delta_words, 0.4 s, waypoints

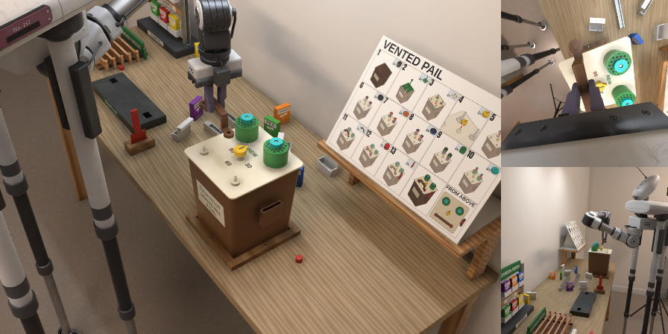R -70 752 1090, -1 100 0, 88 1 48, 17. Base. Camera 1117, 1 65 76, 100 -1 0

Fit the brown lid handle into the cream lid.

R right 7 down 19 near 71 ccw 7 close 17 B500500500
